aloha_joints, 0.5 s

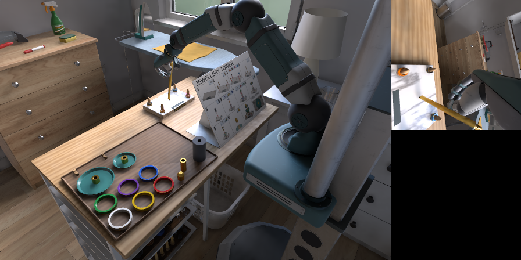R joints 2 43 78 19 -45, 766 -38 996, 18 -43 -88, 84 53 -9, 1, tips 15 37 124, 24 52 125, 7 54 125. Torso joints 636. Base. Camera -139 668 1534, 56 -56 -61, -71 -71 0
[0.036, 0.742, 1.358, 0.334, -0.783, 0.01, 0.015, 0.037, 0.124, 0.024, 0.052, 0.125, 0.007, 0.054, 0.125, 0.636, 0.000, 0.000, 0.000]

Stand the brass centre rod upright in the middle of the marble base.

[0.036, 0.747, 1.353, 0.340, -0.802, 0.04, 0.015, 0.038, 0.124, 0.024, 0.056, 0.126, 0.007, 0.057, 0.125, 0.636, 0.000, 0.000, 0.000]
